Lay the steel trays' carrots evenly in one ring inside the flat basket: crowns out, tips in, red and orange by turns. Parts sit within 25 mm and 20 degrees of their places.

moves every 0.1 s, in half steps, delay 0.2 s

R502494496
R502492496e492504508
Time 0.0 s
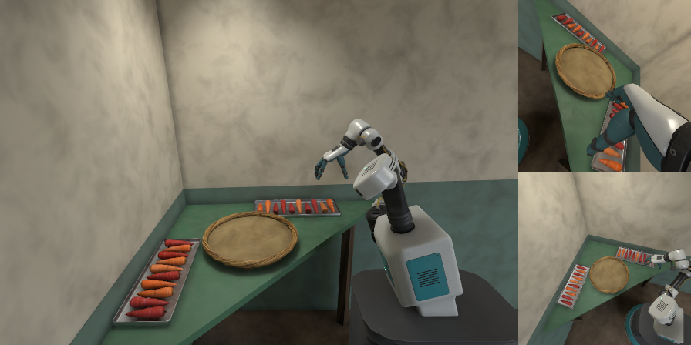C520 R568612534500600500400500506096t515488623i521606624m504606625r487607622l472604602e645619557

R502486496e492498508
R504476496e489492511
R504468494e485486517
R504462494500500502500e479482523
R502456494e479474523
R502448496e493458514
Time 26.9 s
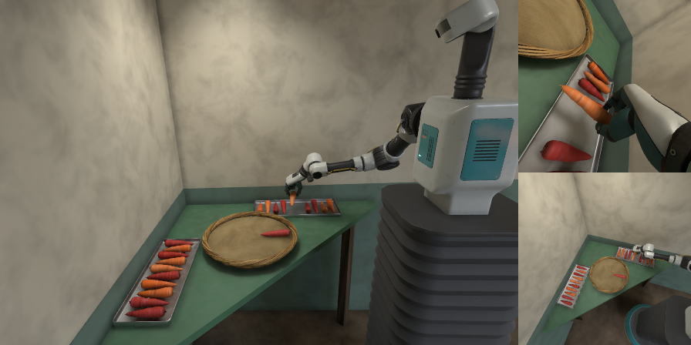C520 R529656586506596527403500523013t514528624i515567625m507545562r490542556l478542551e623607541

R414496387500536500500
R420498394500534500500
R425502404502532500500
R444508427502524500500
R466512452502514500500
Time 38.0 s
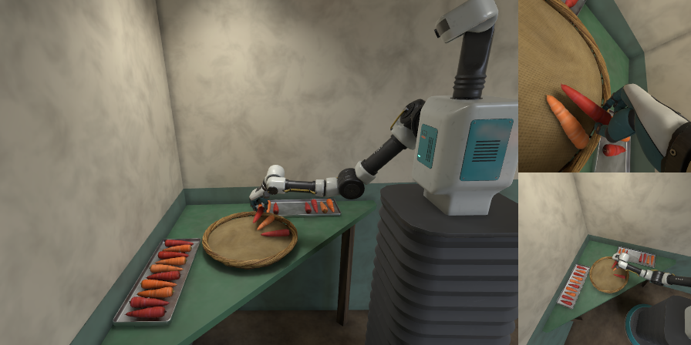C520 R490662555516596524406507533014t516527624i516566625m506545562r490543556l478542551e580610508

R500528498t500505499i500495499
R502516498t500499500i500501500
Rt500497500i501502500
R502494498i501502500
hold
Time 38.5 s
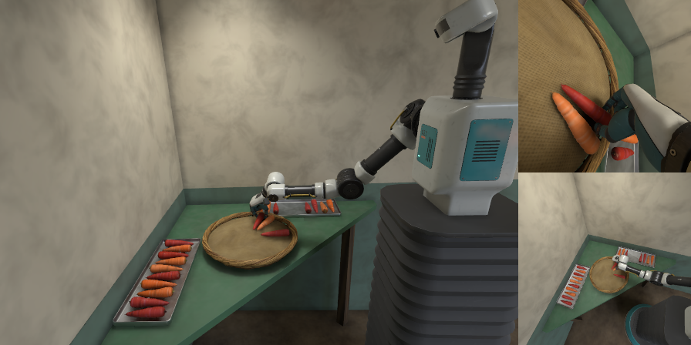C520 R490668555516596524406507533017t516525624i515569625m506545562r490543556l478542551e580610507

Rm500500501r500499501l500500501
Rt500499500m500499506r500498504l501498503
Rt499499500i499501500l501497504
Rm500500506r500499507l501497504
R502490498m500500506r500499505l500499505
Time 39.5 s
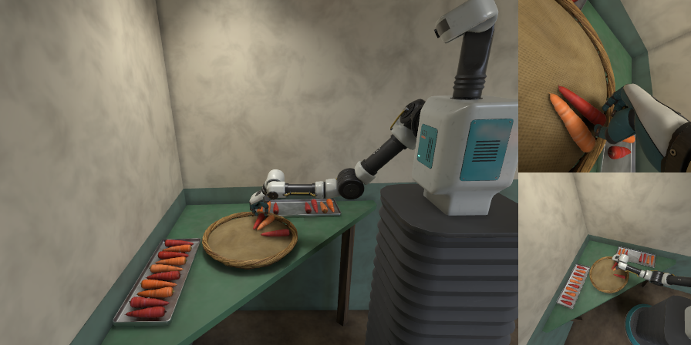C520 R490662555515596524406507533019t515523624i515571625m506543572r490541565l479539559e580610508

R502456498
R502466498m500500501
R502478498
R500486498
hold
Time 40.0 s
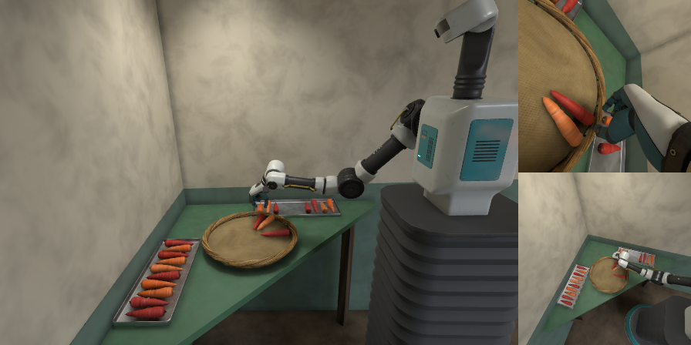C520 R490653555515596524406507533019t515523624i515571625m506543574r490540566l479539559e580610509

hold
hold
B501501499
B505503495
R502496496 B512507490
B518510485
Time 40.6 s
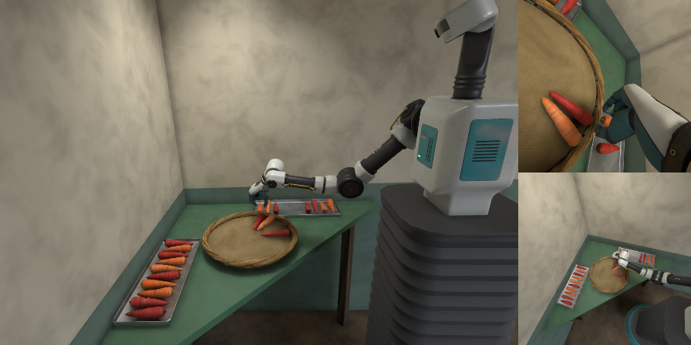C520 R490652556516596524406507533019t515523624i515571625m506543574r490540566l479539559e580610509

B524514479
B530516475
B535519471
B539521467
B542523464
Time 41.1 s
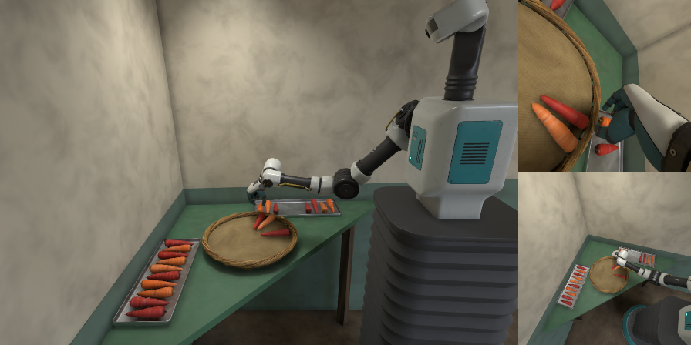C520 R487652559517596523409507540019t515523624i515571625m506543574r490540566l479539559e571610506

B545524461
B546525460
B549526459
B549526458
B549526458
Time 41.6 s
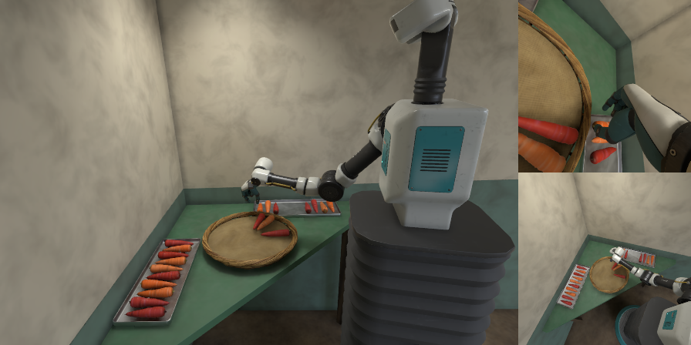C520 R480652567520596520415507552019t515523624i515571625m506543574r490540566l479539559e556610503

B547525460
B545525462
B541523465
B538521467
B535518470
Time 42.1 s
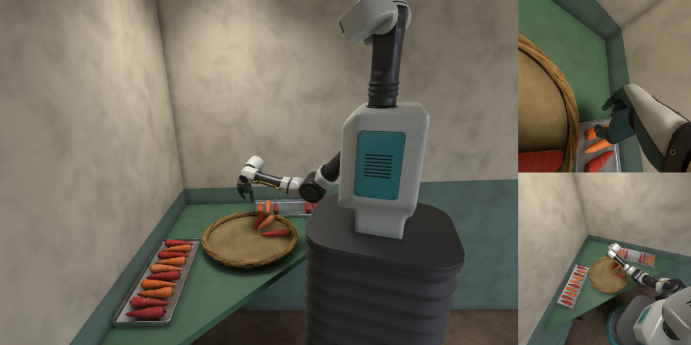C520 R473653577523596517424507565019t515523624i515571625m506543574r490540566l479539559e540610501

B529516475
B523513480
B518510485
B512507489
B506504495
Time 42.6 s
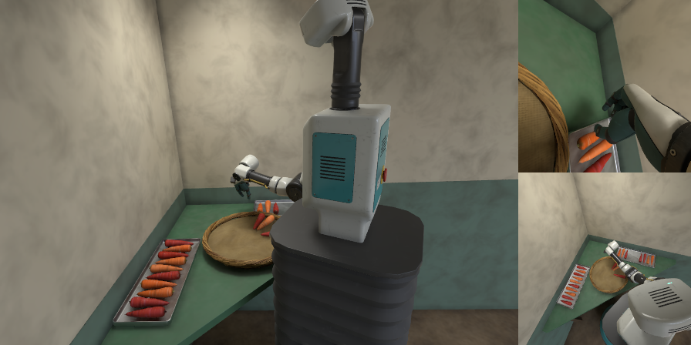C520 R471652584525596514431507572019t515523624i515571625m506543574r490540566l479539559e531610502

hold
hold
hold
hold
hold
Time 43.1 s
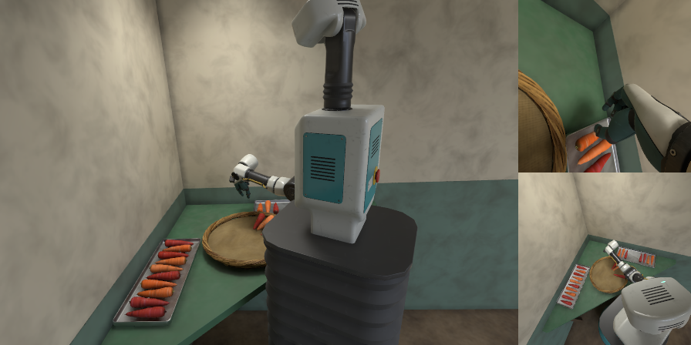C520 R471652584525596514432507573019t515523624i515571625m506543574r490540566l479539559e529610502

R508496496500506500500
R524496497500516502500
R550498499498530506500
R570500500496544508500
R588500499497558510500
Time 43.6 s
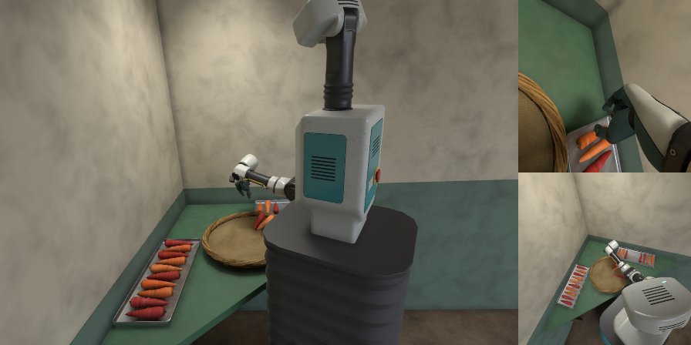C520 R473653584525596512437507577019t515523624i515571625m506543574r490540566l479539559e533611502

R598500497497564510500
R602500497497568512500
R604500498499570512500
R604502498501570512500
R606502498503568510500
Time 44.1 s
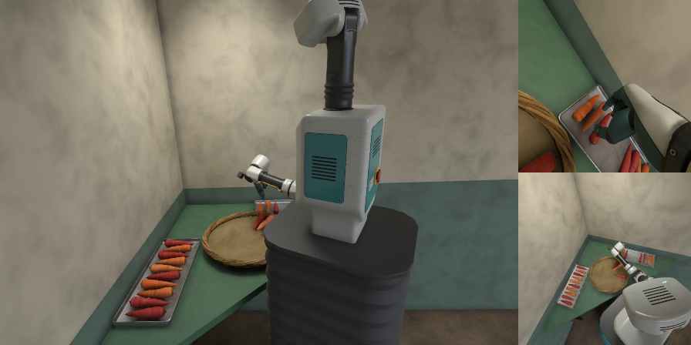C520 R499654584516599497491505599019t515523624i515571625m506543574r490540566l479539559e549615503

R604500496503568510500
R604500496505568510500
R602502495505568510500
R602502495508568508500
R600502493510568509500
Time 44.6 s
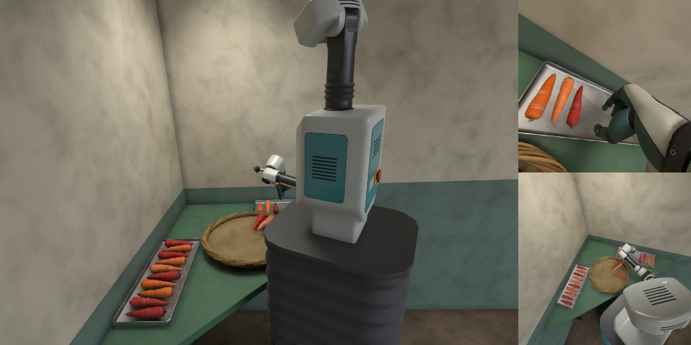C520 R523655583504600495543503590019t515523624i515571625m506543574r490540566l479539559e569613506

R600502493510568507500
R600500495510568505500
R596500495510566505500
R597502493512566503500
R597504493512566503500
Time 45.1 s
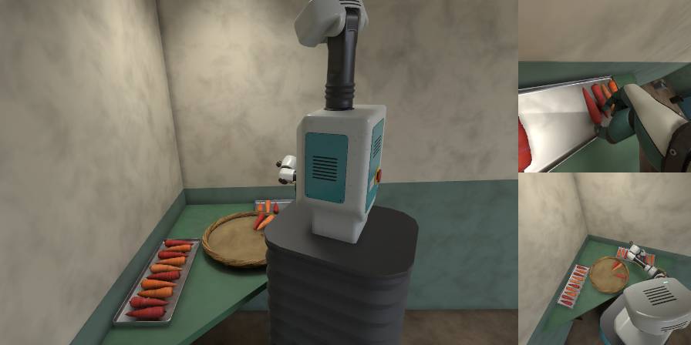C520 R549656583497600503586501550019t515523624i515571625m506543574r490540566l479539559e587604511

R590514495510562501500
R574522496508552498500
R548530497506534498500
R522528497504516498500
R504518496500506500500
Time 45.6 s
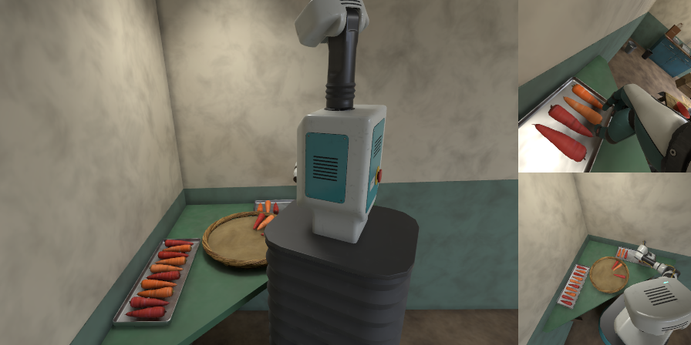C520 R571660582500599513600500501019t515523624i515571625m506543574r490540566l479539559e596596514

R498504498
R498498498500500500500
hold
hold
R496512500
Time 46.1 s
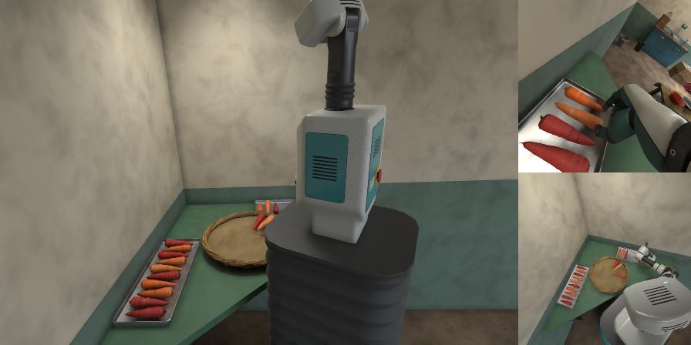C520 R573664582501599514600500497019t515523624i515571625m506543574r490540566l479539559e594598513

R494530500
R494540500
R496538500
R498532500
R500522498t500504500i500496500
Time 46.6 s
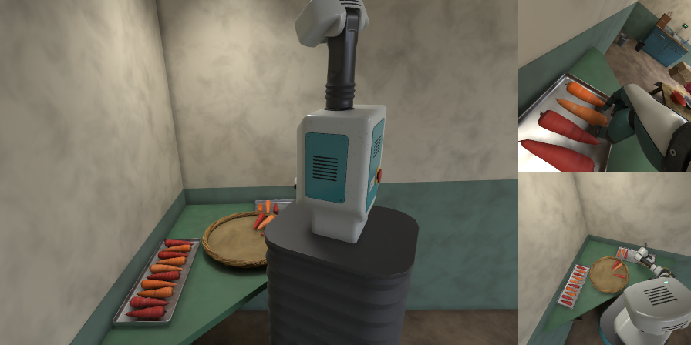C520 R572672583500599514600500497019t515523624i515571625m506543574r490540566l479539559e589604510

R500508498
R500502498i500495500
Rt500501500i501497500
R498498498500498500500t500509498i501490498m500500498r500500498l500500498
R498498498t501517496i502484495m500500497r500500497
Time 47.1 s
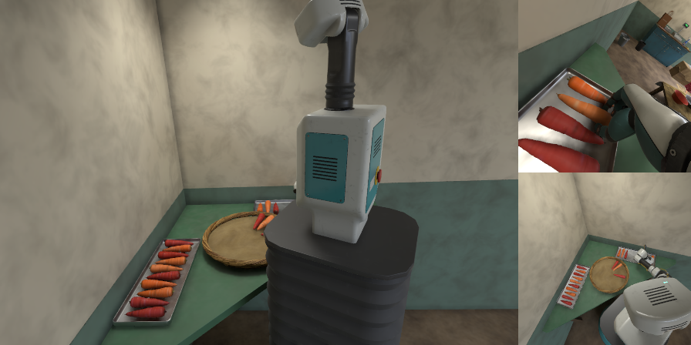C520 R573675583501599514600500497016t515525624i515568626m506543574r490540566l479539559e586606509

Rt502519495i503481494m500500497l501500497
Rt502520494i503480494m500500497r500500497
Ri503481494m500500497r500500497l501501498
Rm500500497l501500498
R498498500m500500497r500500497l500500498
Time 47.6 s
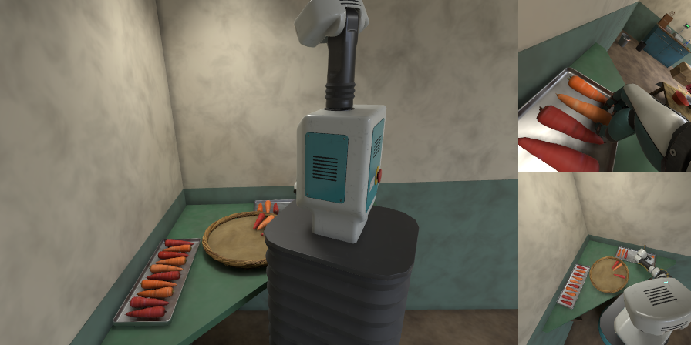C520 R572675582500599514600500498013t515527624i516567625m507543569r490540561l479540556e586606509

hold
Rm500500497r500501497l500500498
hold
Rm500500497l500501498
Rm500501498r499501498
R498490498
R496476498
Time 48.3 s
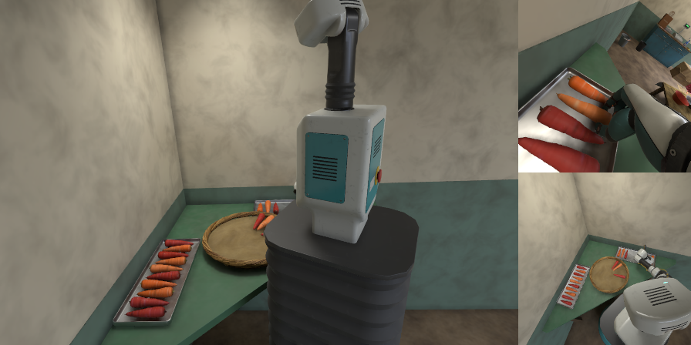C520 R572675583500599514600500498013t515527624i516567625m507543564r491541557l479540552e586607509

R496452498500498500500m500501499r500502499l500501499
R492426494500494500500
R477416481502480500500
R456424460500460502500
R439446443498444502500
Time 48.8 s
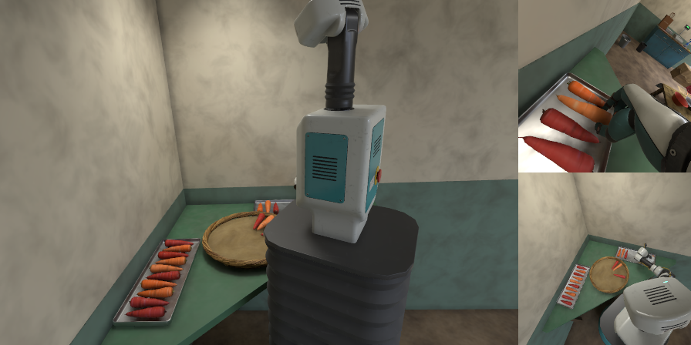C520 R570663581499599515600500504014t515527624i516567625m507545562r490543555l478542551e596598512

R431468434498436502500
R425484434498432502500
R425494436498432502500
R425498436498432502500
R427498436498432502500
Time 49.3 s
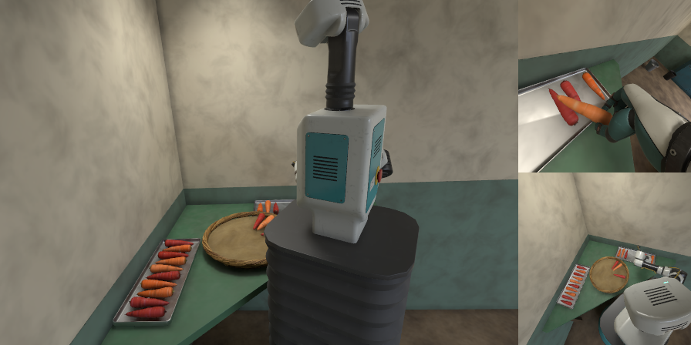C520 R555655567492599511586502550014t515527624i516567625m507545562r490543555l478542551e606595507

R425498436498432502500
R425500436498432502500
R423500436498430502500
R425498436498430502500
R427498438498434502500
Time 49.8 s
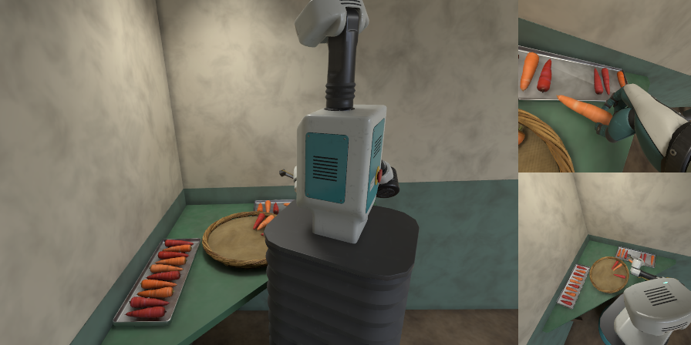C520 R536655551486599502542504591014t515527624i516567625m507545562r490543555l478542551e605608489

R427498440498436502500
R433502446498440500500
R441504451498448500500
R454510464498460500500t503519494
R471514476498474500500
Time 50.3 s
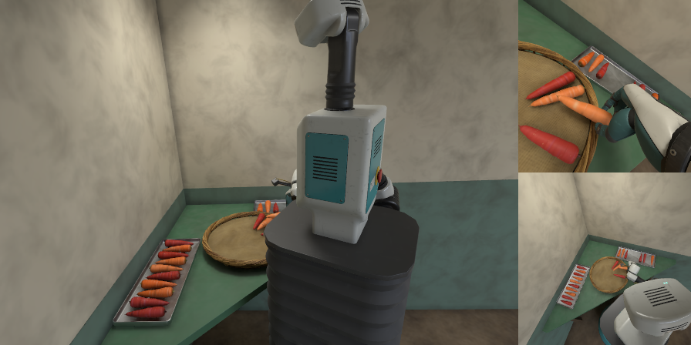C520 R518656534488599492484506598014t515527624i516567625m507545562r490543555l478542551e598617474

R485512487500486500500
hold
R496500498
hold
hold
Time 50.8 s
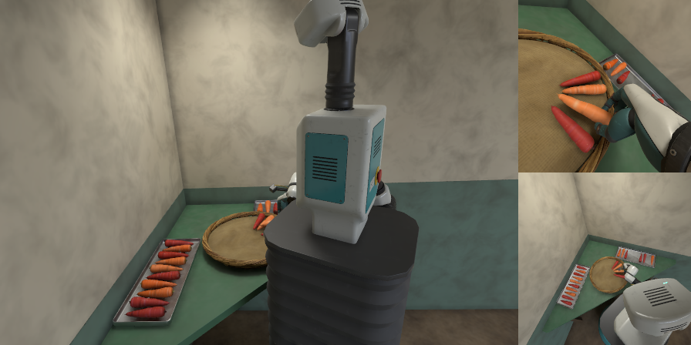C520 R514658531489599490471506596014t516527624i516567625m507545562r490543555l478542551e595619471

hold
hold
R498508498
R498522498498500500500
R500534496
R498538498t501515496i501485496
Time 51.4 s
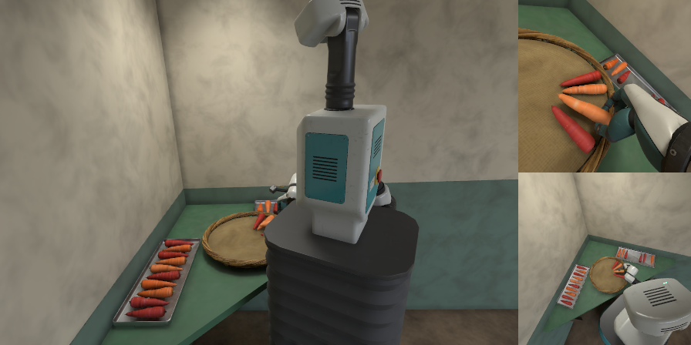C520 R514661531489599490471507596014t516527624i516567625m507545562r490543555l478542551e595620470

R500532498t500505499i500495499
R498520500t500499500i500501500
R498504500t500497500i501503500
R498496500
hold
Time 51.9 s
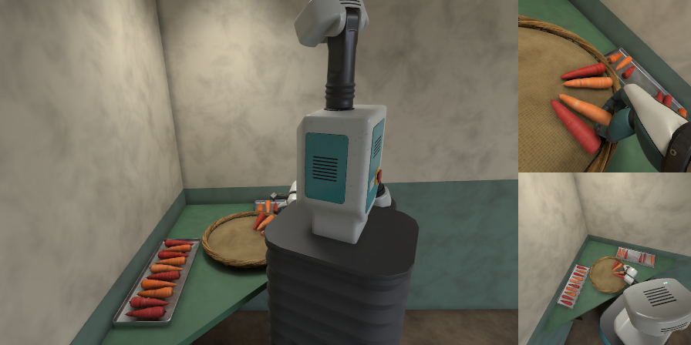C520 R514668531489599489471507596017t516525624i515569625m507545562r490543555l478542551e594621467

R498496498t500499500m500499502r500499502l500499501
Rm500499507r500498504l500499504
Rt499499500m500499508r500496505l500499503
Ri499501500m500499507r500498506l501499505
R498490500m500500505r500499504
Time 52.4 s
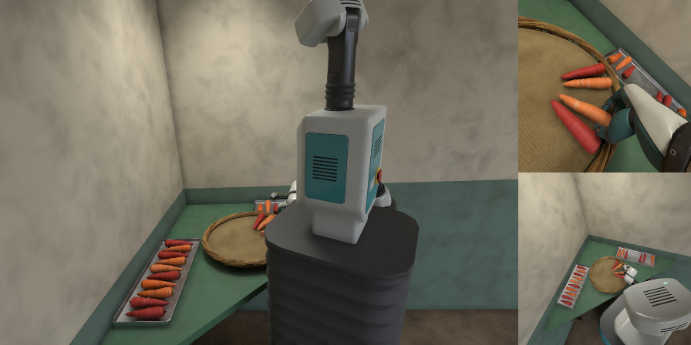C520 R514667531489599489471507596019t516524624i516570625m507544568r490541559l478541554e594620467

R496476500m500500502l500500503
R502462506498506500500t500499500m500500502r500500502l500500502
R511450519494518500500r500500502
R526454539490534497500r500500502
R541472558488548497500r500500502l501500501
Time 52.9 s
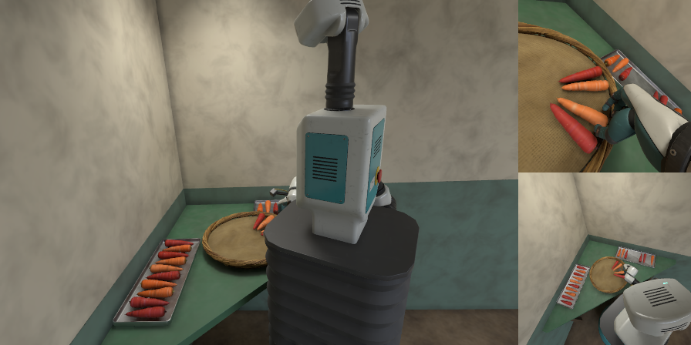C520 R515661532488599488477509597020t515523624i515571625m507543573r490540564l478540558e596619472

R552490571488558497500
R560498575492562496500l500499501
R564496581496566496500
R570496584502566498500
R577496588506568498500
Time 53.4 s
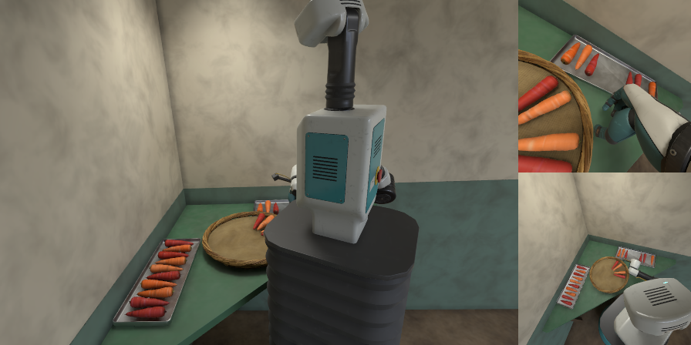C520 R531657552483598488531517594020t515523624i515571625m507543573r490540566l478539560e603605496

R583498591510570499500
R585496591514568499500
R589496589518568499500
R592496587520568499500
R592498583524566501500
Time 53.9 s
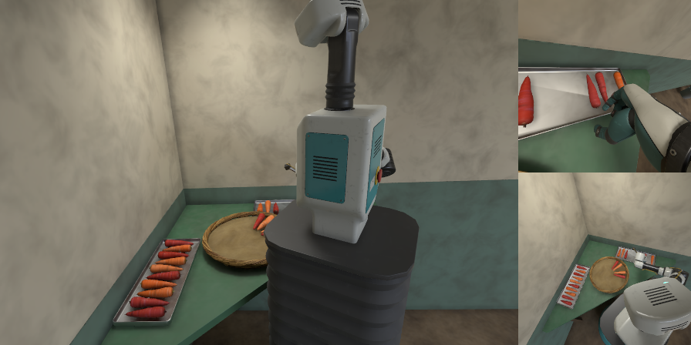C520 R551657574482598507575509565020t515523624i515571625m507543573r490540566l478539560e607588512

R594498579528564499500
R596500575530562500500
R589508567530558500500
R575520556528550501500
R554528535520536501500
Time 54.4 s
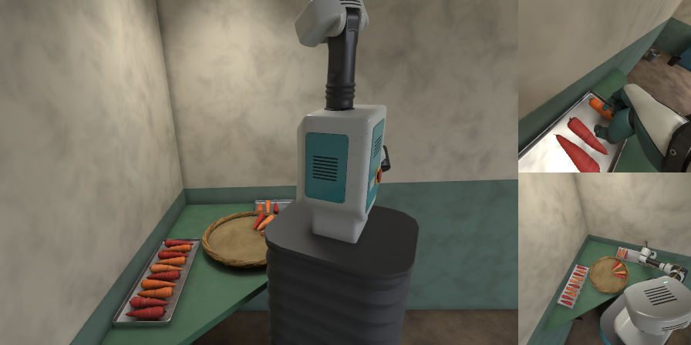C520 R577659598495592540599500511020t515523624i515571625m507543573r490540566l478539560e602590514

R527528515512518499500
R508520504506506498500
R500510498
hold
hold
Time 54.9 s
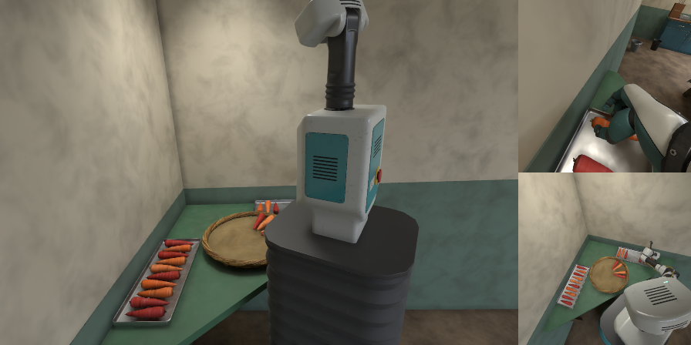C520 R583664602501588547600500498020t515523624i515571625m507543573r490540566l478539560e595599512

hold
R498514498
R498530498
R498540496
R498538496
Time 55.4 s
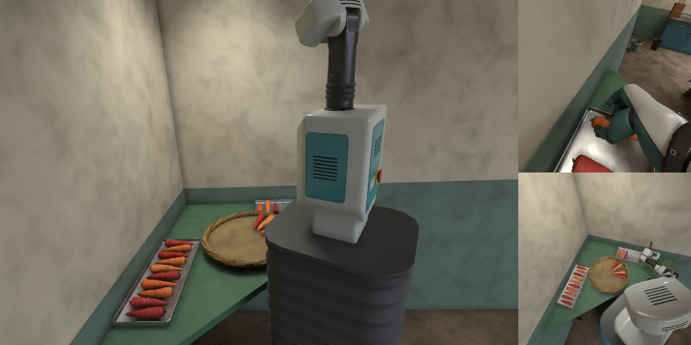C520 R584668602501588547600500499020t515523624i515571625m507543573r490540566l478539560e593601511

R498530496
R496520498t500504500i500495500
R498510498
Ri500494500
R500498498t499499500i500498499
